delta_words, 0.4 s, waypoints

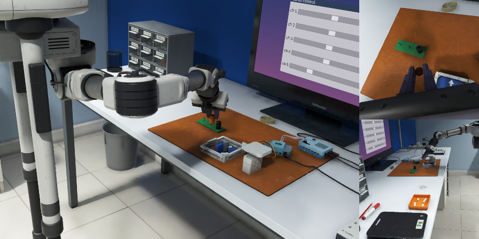R 140 537 1292, 21 79 58, 94 0 -34, 18. Base. Camera 1384, 2 40 92, 100 -5 0

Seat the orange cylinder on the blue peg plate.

R near 40 ccw 31 close 18 B500500500
